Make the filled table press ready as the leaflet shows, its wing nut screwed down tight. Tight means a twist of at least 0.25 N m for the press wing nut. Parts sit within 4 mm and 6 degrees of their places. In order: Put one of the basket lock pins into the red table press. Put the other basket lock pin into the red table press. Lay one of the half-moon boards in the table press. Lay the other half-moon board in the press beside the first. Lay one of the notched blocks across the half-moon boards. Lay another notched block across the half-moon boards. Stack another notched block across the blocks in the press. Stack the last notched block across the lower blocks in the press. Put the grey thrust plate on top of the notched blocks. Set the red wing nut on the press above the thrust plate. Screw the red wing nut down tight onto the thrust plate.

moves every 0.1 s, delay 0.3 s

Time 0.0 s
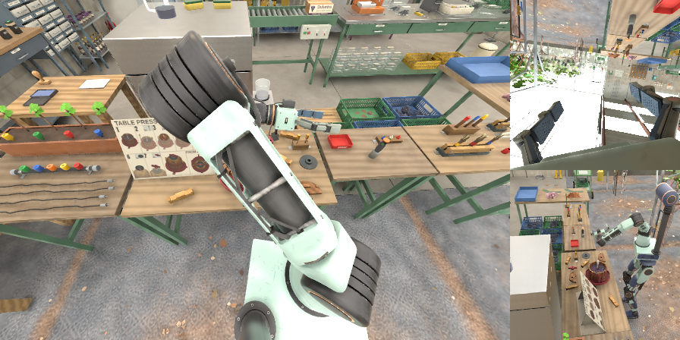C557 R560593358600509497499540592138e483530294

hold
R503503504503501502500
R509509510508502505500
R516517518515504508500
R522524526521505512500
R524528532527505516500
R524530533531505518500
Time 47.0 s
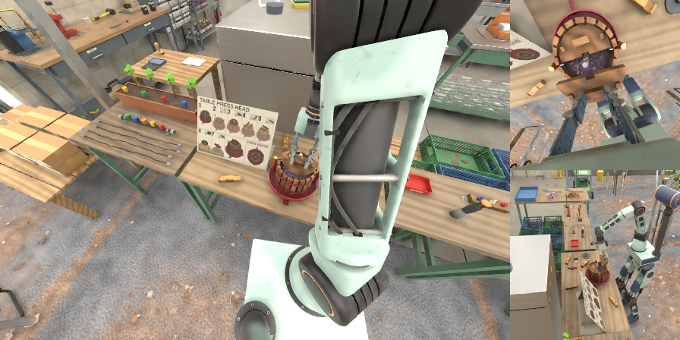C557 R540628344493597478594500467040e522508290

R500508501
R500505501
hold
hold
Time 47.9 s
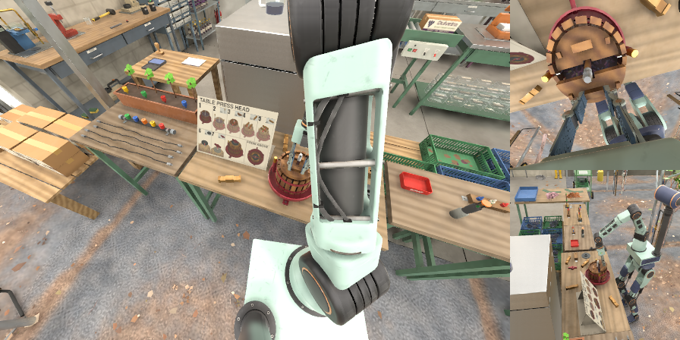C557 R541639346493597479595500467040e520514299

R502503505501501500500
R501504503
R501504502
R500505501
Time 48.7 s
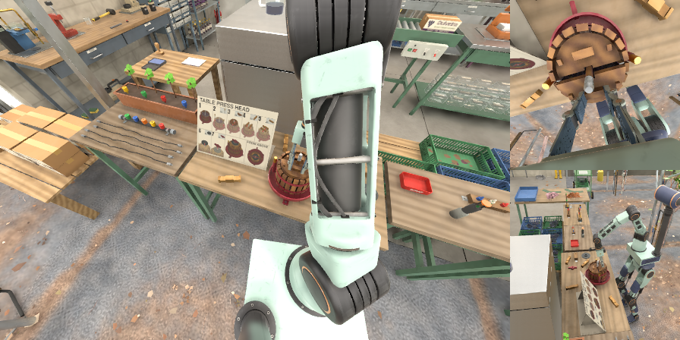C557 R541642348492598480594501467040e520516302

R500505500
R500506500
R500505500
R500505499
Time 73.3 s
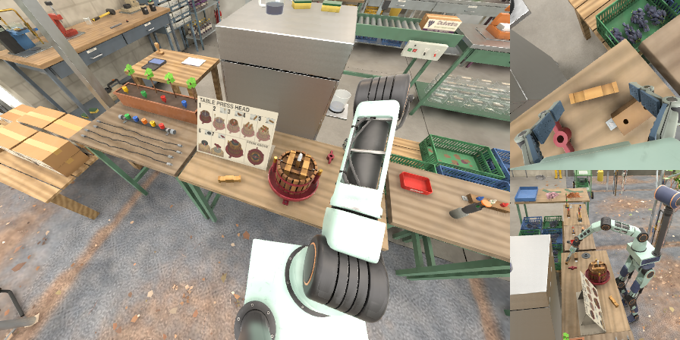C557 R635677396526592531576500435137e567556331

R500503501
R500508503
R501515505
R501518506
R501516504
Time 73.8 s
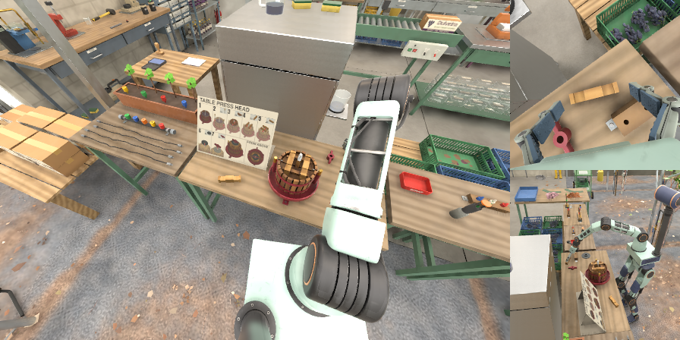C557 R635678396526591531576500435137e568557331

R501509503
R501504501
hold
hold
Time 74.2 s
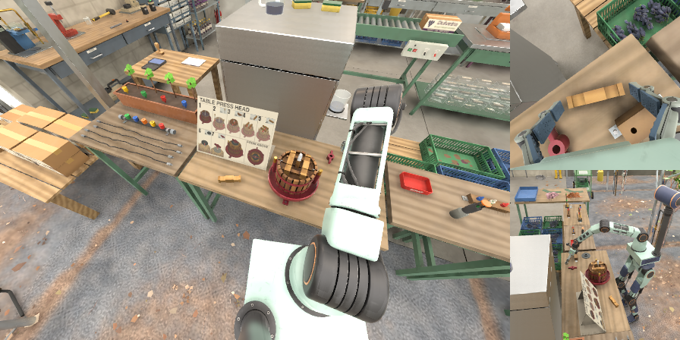C557 R636685398526592531576500435137e569563333

R500500500501500500460
R500500500501500500460
R501500500500499500460
R500500501500499500460
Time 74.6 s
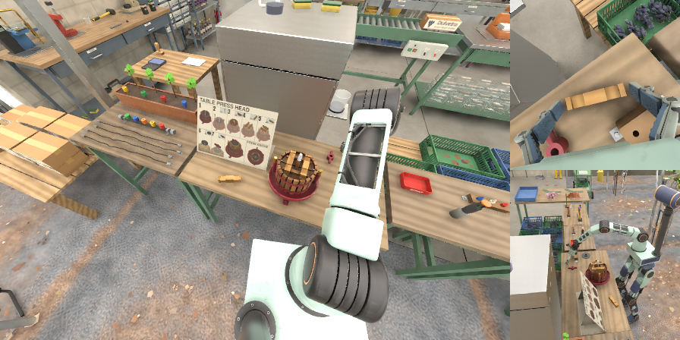C557 R636685398526592531576500435137e569563333

R500500500500500500460
R500500500500500500490
R500500500500500500490
R500500500500500500490
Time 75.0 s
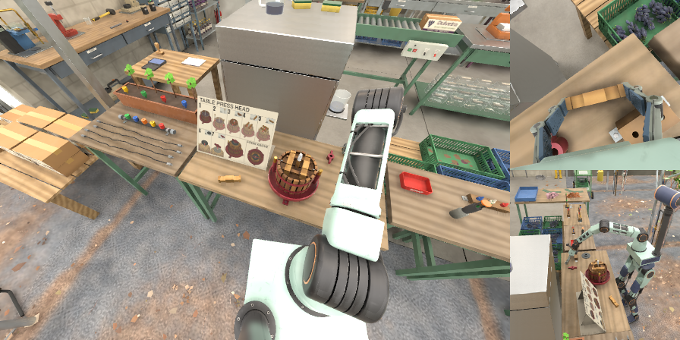C557 R636685398526591532577501436113e570563332

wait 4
R500498500
R499495500
R497485499
R494474498500499500500
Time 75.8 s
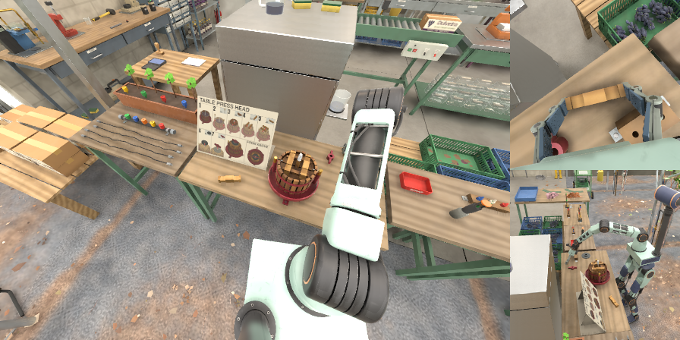C557 R636685398526591532577501436113e570563332

R485464494500497500500e484468493
R475459491499496500500e478460489
R467458489499495500500e476456485
R461460487499494500500
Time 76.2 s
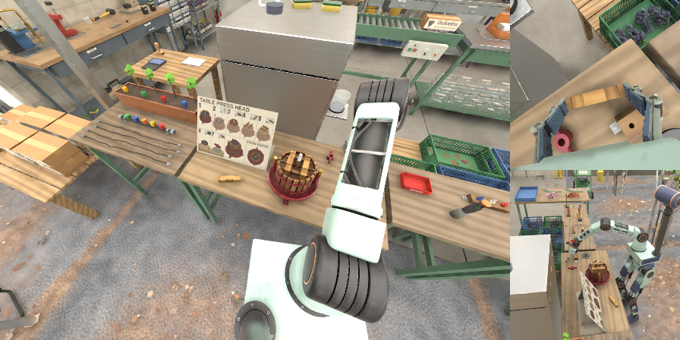C557 R634677397526591532578501437113e568557331

R457464485499494501500
R456468484499495501500
R454470484499494500500
R451471483499494500500
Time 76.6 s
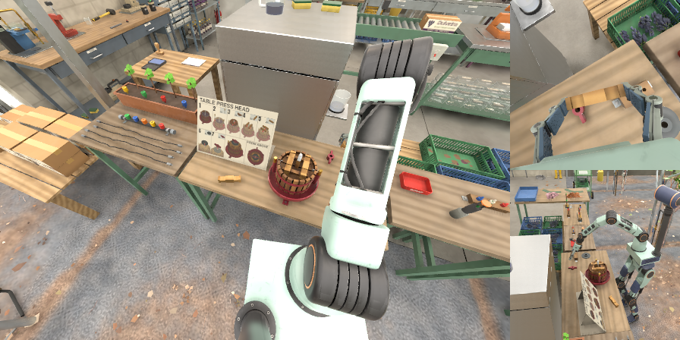C557 R619660392523591534582500443113e559539324

R451474483499494501500
R450475483499494501500
R448477482499494501500
R448480482500494500500
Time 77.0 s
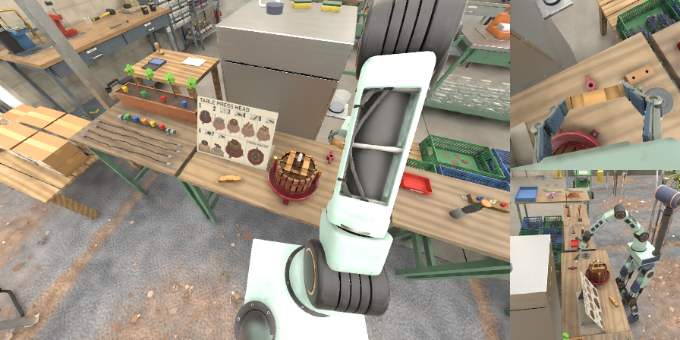C557 R597645383520591536588500452113e544520310

R448483482500494500500
R447486482499494500500
R446491482499494500500
R448497483499495500500
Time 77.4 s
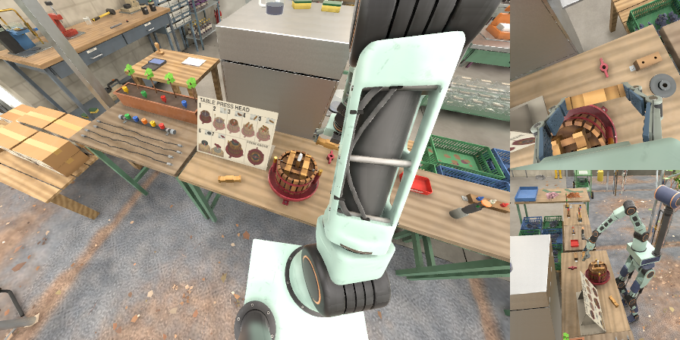C557 R577637376517591538591500459113e535512299

R456504485499496501500
R465510488
R479511493
R491509497
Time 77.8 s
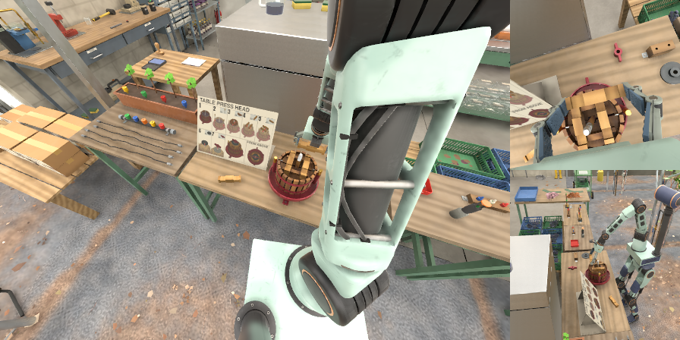C557 R555634368514591538594500466113e525506287

R497506499
R499505500
hold
R500501500
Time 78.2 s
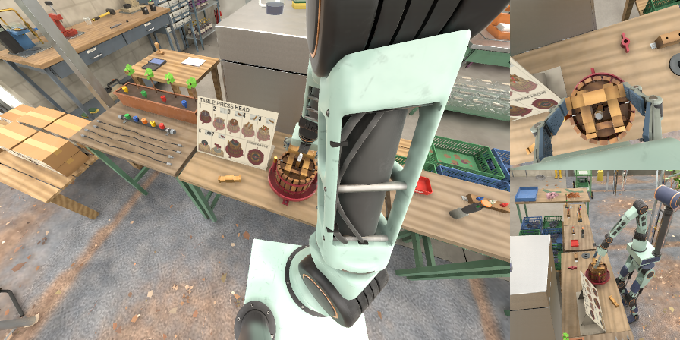C557 R547639365513592538594500467113e521507286

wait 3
R500501500
R501503501500499500500
R501505501
R501506501
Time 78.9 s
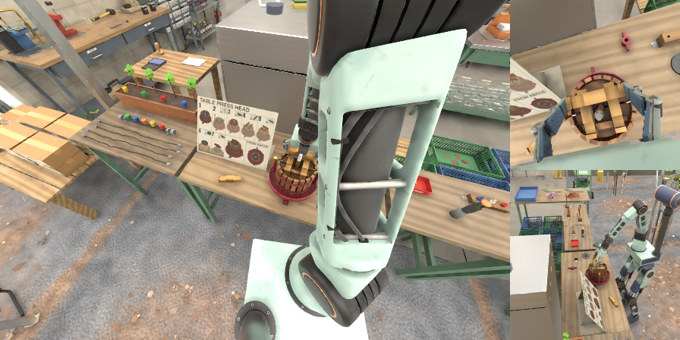C557 R547640365513592538594500467113e521507287

R500506500
R500505499
R500505499
R500506500
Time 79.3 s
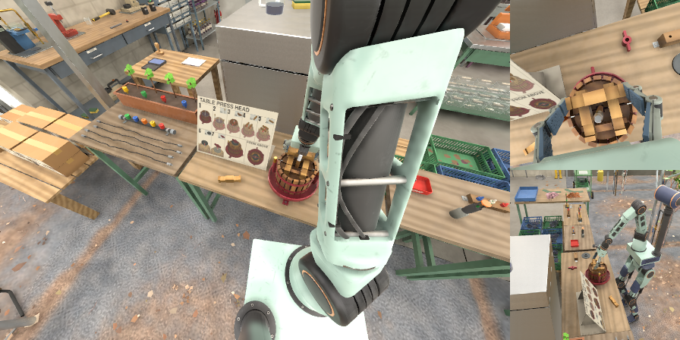C557 R548642365513592538595500468113e523508289

R500506500
R500505500
R500503500
hold
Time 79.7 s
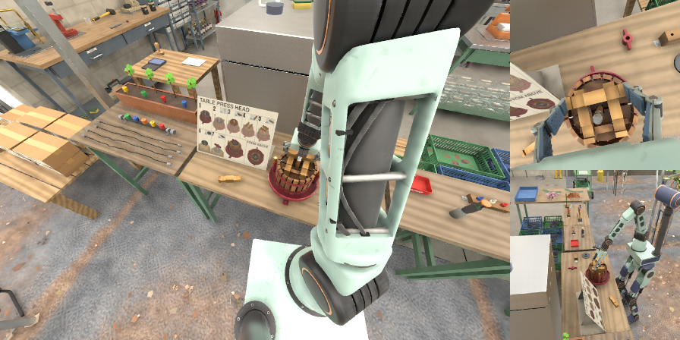C557 R547645365513592538595500468113e524509291

hold
R500501500500500500515
hold
hold
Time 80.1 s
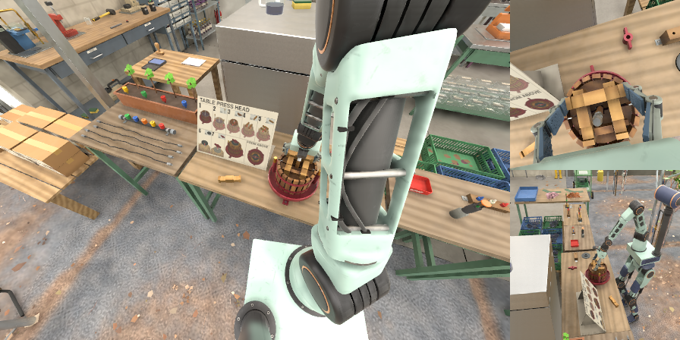C557 R548645365513592538595500468113e524509292

hold
hold
hold
R500499500
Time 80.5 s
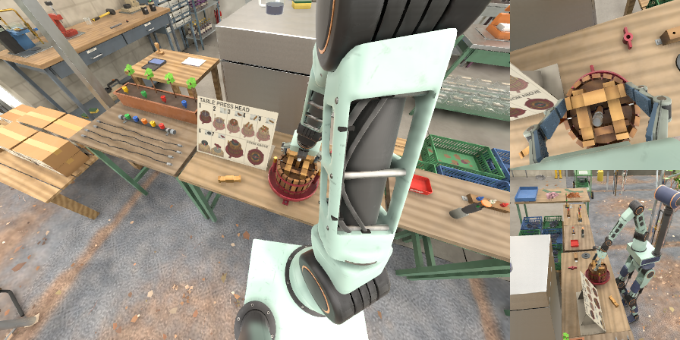C557 R548646365513592538595500468128e524509292

R500497500
R499491500
R497479500500499500500
R492466500500498500500
R484456500500496500500
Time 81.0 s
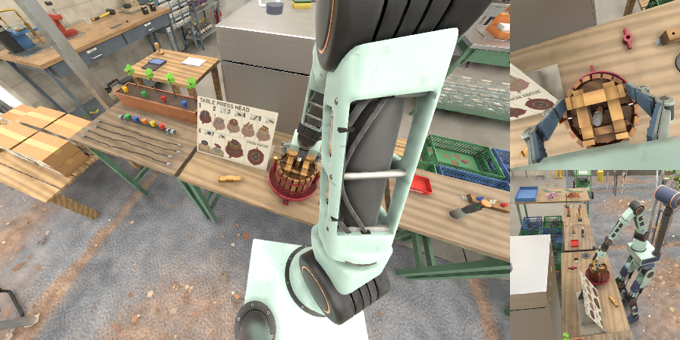C557 R548645365513592538595500468128e524509291

R473456500499495500504
R461466499499495500500
R451479499499495500504
R444495497499494500500
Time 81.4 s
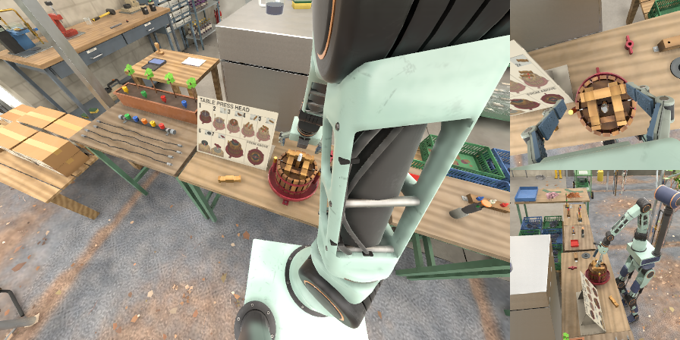C557 R541627365510592538596501473129e519503275

R442509496499494500500
R442520494499494500500
R443527493499493500503
R445532494499493501500
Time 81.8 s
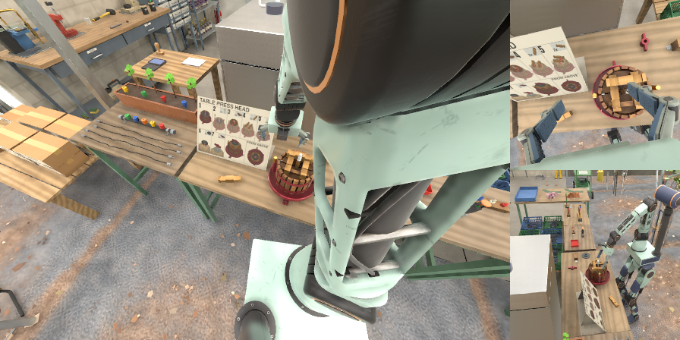C557 R521622364507592538598500480133e515503269

R448536495499494501500
R451538496499494501500
R453540496499493501500
R455543497499493501500
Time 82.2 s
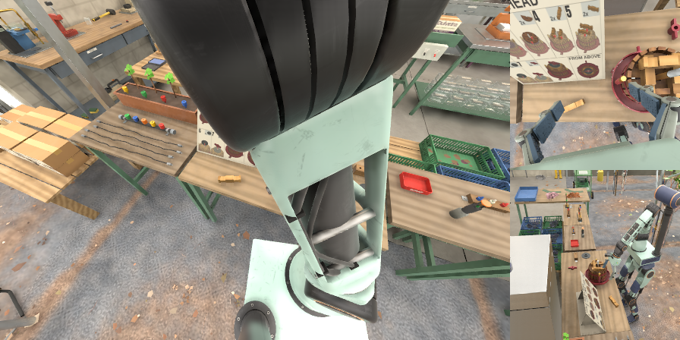C557 R494637360504593537599499490136e498510273

R458546497499494501500
R463550497499494501500
R471549498499495501500
R483546499499496501500
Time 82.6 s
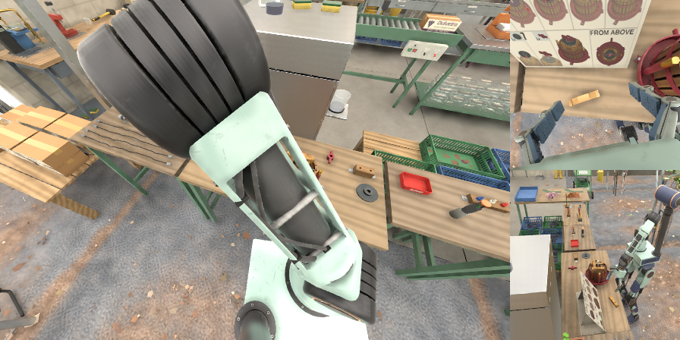C557 R477653358501593536600499498136e488518278

R492537500
R498522500
R500510500
hold
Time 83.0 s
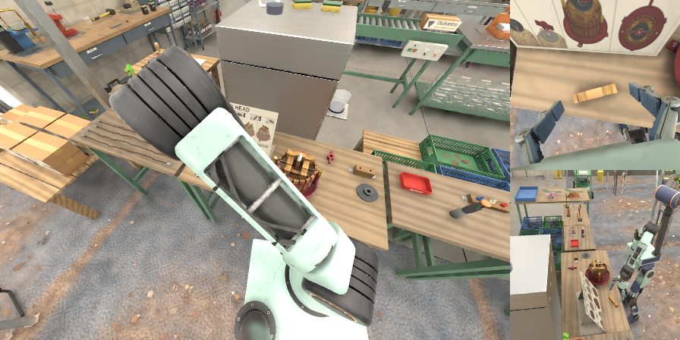C557 R467673357499594534600499504136e478531288

hold
hold
R500500500
hold
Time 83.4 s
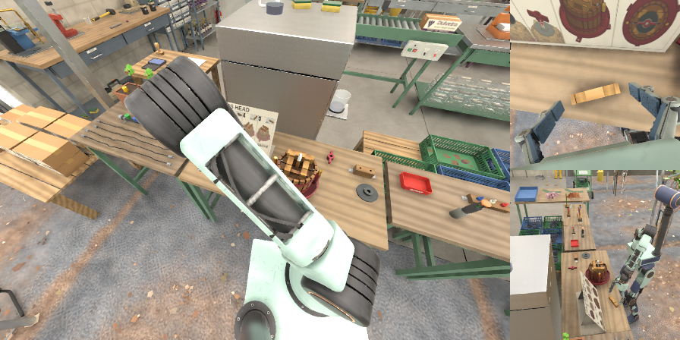C557 R466677357498594534600500505136e477535292

hold
R500503501
R499508501
R499515502
R499519503
R500515503
R500509502
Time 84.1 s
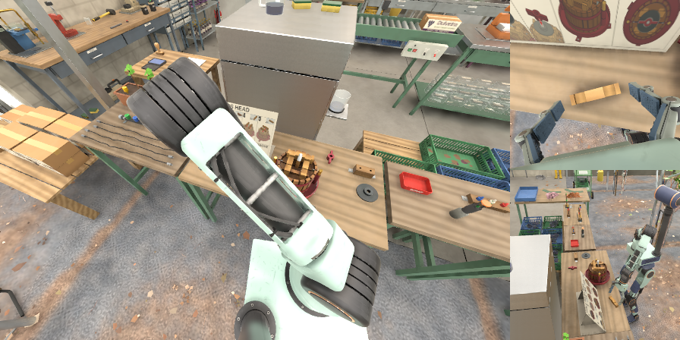C557 R466679358498594534600500505136e477536293

hold
R500501500
hold
R500501500500500500460
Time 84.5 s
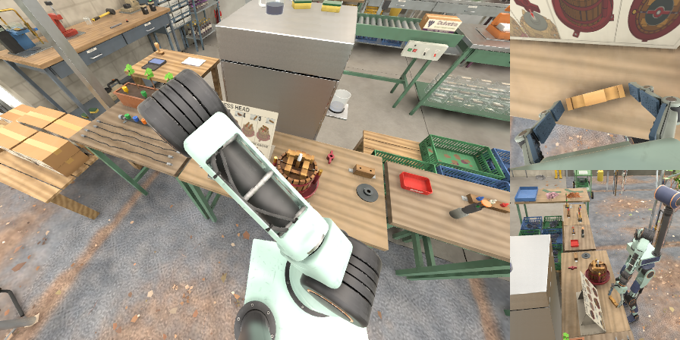C557 R466685359498594534600500505136e476541297

R500500500500500500460
R500500500500500500460
R500500500500500500460
R500500499500500500460
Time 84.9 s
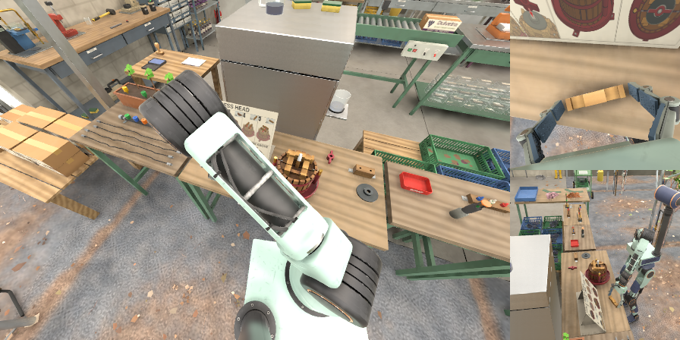C557 R466685359498594534600500505124e476541297

R500500499500500500490
R500501500500500500490
R500501500500500500490
hold
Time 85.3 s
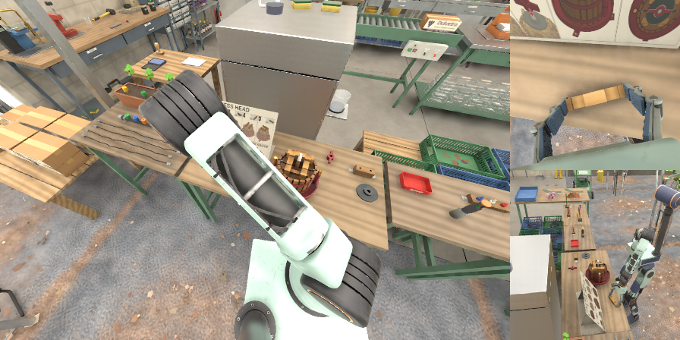C557 R466685359498594534600500505113e476541297

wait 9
R499501500
Re505499505
Re505499505
Re506498506
R500500500e507497506
R500498500e508496506
R501490500e511489503
R503476500500501501500e516479498
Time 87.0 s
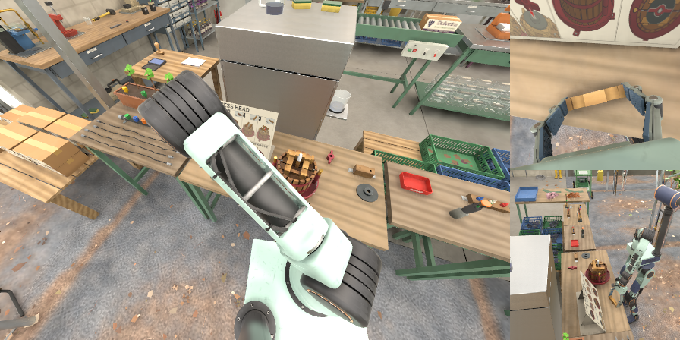C557 R466685359498594534600500505113e476541297

R509462500500502501500e523468492
R518453498500504500500e530461487
R525450496500506500500e535460483
R531449495500507500500e539460481
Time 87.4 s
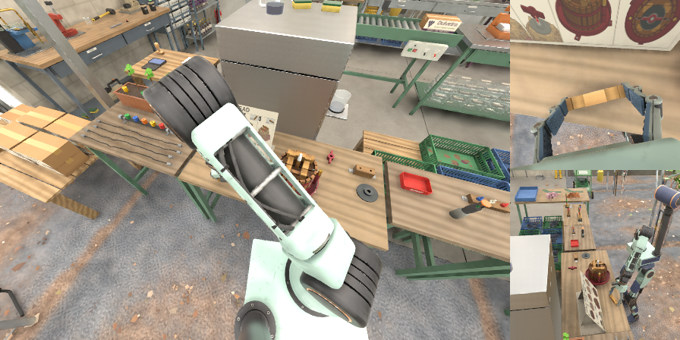C557 R467679359498594535600501504113e480537297

R537450494500507499500
R540453495499507499500
R541456498499507499500
R542458502500507500500
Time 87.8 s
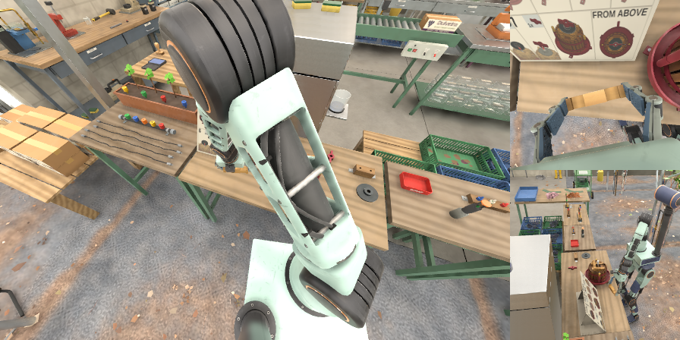C557 R481654357501594535600501494113e499516288

R543461504500507500500
R545463503499507499500
R548468498499507499500
R549472493500507499500
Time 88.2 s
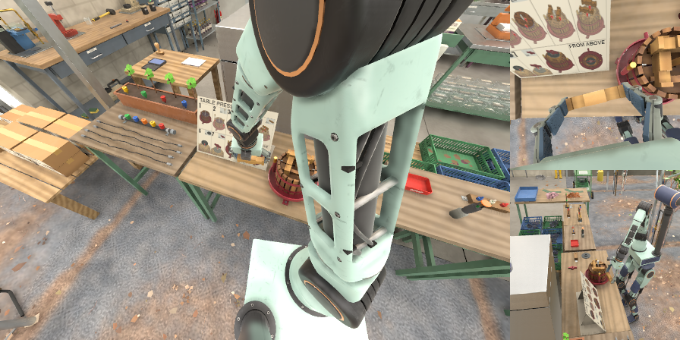C557 R499636357504594535599501484113e517505279

R551479489500506500500
R554486486500506500500
R551500485500506499500
R543516485500505499500
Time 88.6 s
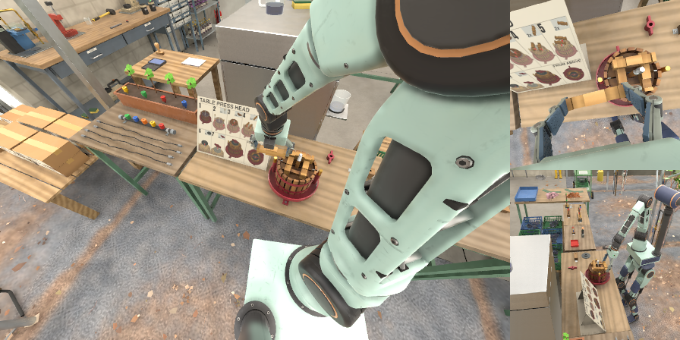C557 R520624355508594533597501475113e531500268

R533529490
R520535497
R510531501
R504522501
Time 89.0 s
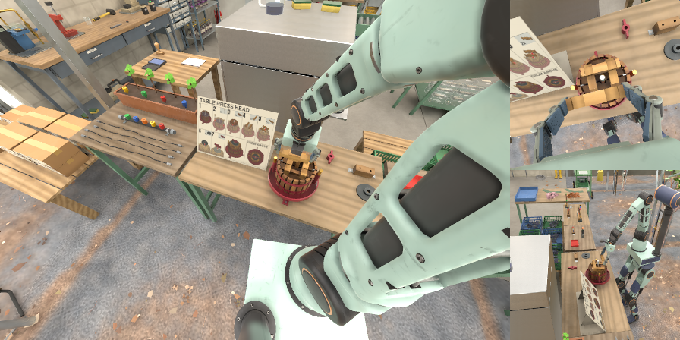C557 R539629349510594533595501469113e535500266

R501512501
R500506500
R499503500
R500502500
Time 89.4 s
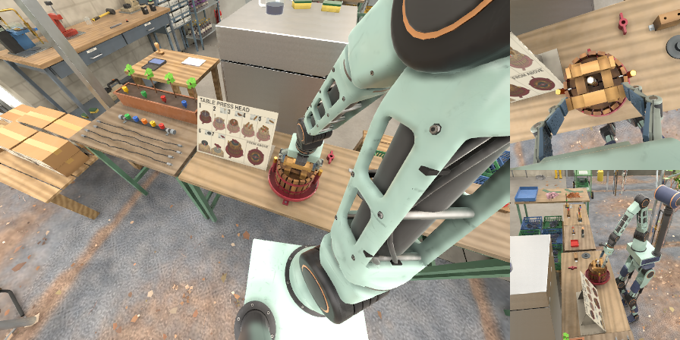C557 R542639349510594533595500469113e532502275

R500501500
hold
hold
hold
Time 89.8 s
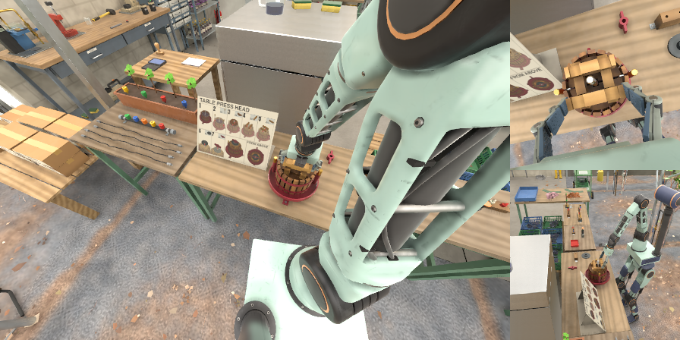C557 R542640350510594533595501469113e531502277

R501502500499501499500
R502504500
R501505500
R501505500
R500506500
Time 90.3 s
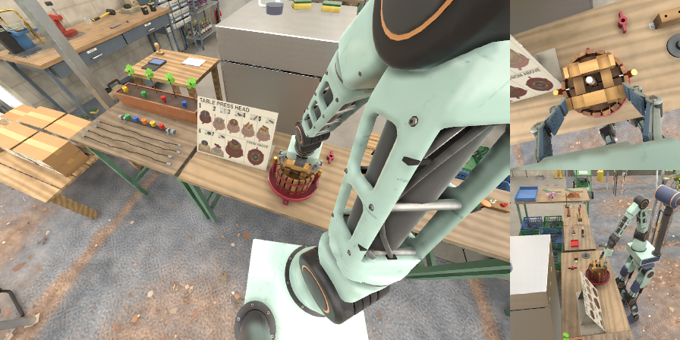C557 R542641350511594532595499468113e530503278

R499506500
R500506500
R500505500
R500505500
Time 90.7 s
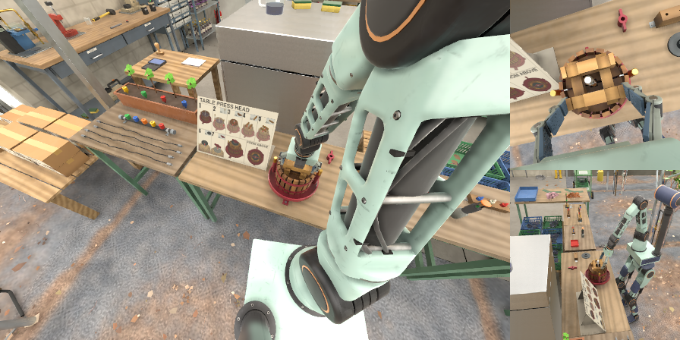C557 R542644350511594532595499468113e529504281

hold
R500500500
hold
hold
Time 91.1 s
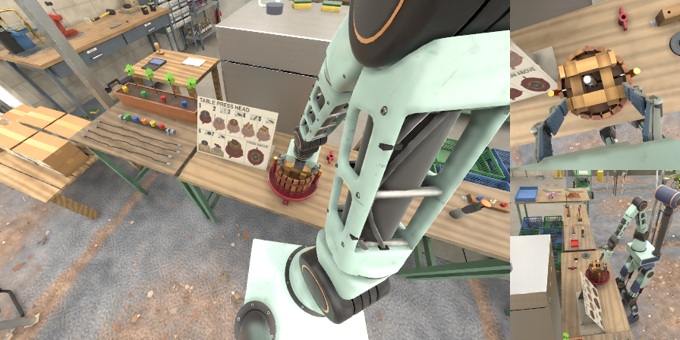C557 R542645350511594532595500468113e528504283

hold
hold
hold
R500500500500500500515
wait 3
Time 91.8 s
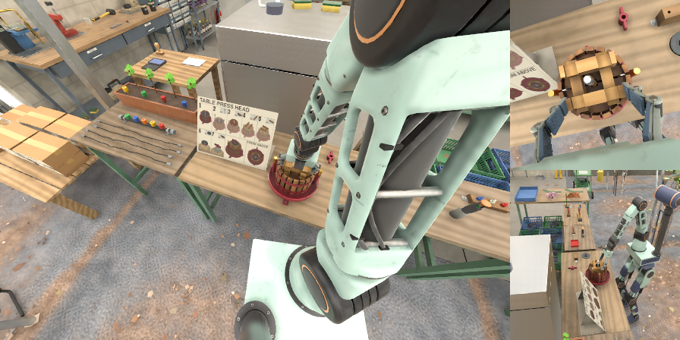C557 R542645350511594532595500468114e529504282

hold
R500498500
R500495500
R502486500
R504475501500501500488
